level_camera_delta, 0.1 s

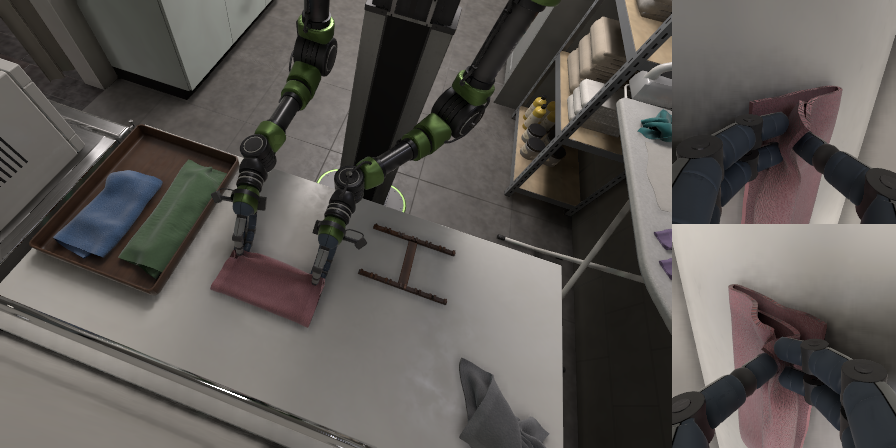R -162 744 336, -10 68 -73, 8 73 68, 0, tips 0 -13 145, 12 2 146, -12 3 146. L 23 746 267, -24 68 -69, -22 -73 -65, 2, tips 0 14 144, 12 -5 147, -12 -6 145. Base. Camera 1628, 8 87 48, 100 -9 0

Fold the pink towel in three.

R501499501t500501498i500506499m500505499 L501499500500500500498t500500499i500497498m500496499 B500500500
